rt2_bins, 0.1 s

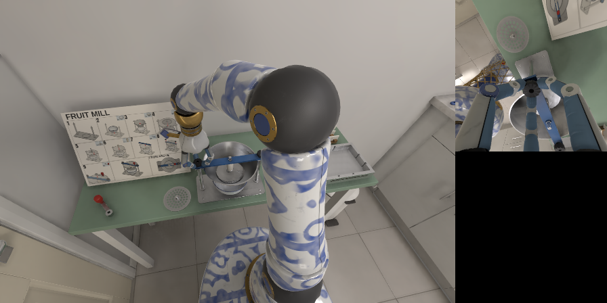R 439 159 1003, -1 0 -100, 61 -79 -1, 23, tips 0 -19 146, 17 9 146, -16 10 146. Base. Head -11 50. Camera 16 136 1548, 63 -12 -77, -19 -98 0

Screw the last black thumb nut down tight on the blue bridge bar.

0 128 128 128 128 128 111 240 128 129 127 127 128 127 128 127 127 128 128 128 128 128
